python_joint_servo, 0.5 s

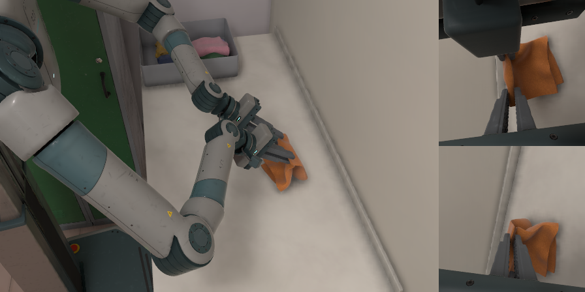R joints 35 31 -69 102 -5 -66 -16, 680 -138 107, 78 4 -62, -62 0 -78, 8. L joints 54 17 -96 92 -1 -59 7, 681 -54 107, 75 -28 -60, -62 0 -78, 12. Torso joints 936. Base. Camera 258 -855 1029, 20 65 -73, 95 -30 -1
right.servo_j([0.617, 0.543, -1.203, 1.780, -0.080, -1.146, -0.283])
right.gripper.move(0.008)
left.servo_j([0.950, 0.296, -1.682, 1.604, -0.014, -1.025, 0.114])
left.gripper.move(0.012)
torso.move(0.936)
base.move(0.000, 0.000, 0.000)

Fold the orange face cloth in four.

right.servo_j([0.613, 0.541, -1.203, 1.770, -0.100, -1.134, -0.276])
right.gripper.move(0.004)
left.servo_j([0.947, 0.289, -1.681, 1.593, -0.026, -1.032, 0.115])
left.gripper.move(0.007)
